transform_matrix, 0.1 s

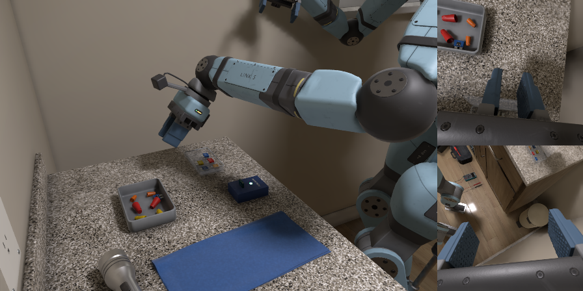R 519 -60 317, -7 73 -68, 87 38 32, 94. L 649 450 91, 46 45 -76, 70 -71 0, 24. Camera 279 1070 407, 34 -84 -43, -93 -36 -3
right matrix: -0.488 0.870 -0.068 0.519 0.569 0.376 0.731 -0.060 0.662 0.318 -0.679 0.317; gripper: 0.094
left matrix: 0.544 0.702 0.459 0.649 0.538 -0.712 0.452 0.450 0.644 0.001 -0.765 0.091; gripper: 0.024

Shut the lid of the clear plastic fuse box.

right matrix: -0.488 0.870 -0.067 0.519 0.570 0.376 0.731 -0.060 0.661 0.318 -0.679 0.317
left matrix: 0.470 0.702 0.534 0.641 0.464 -0.712 0.527 0.441 0.751 0.000 -0.661 0.097; gripper: 0.020
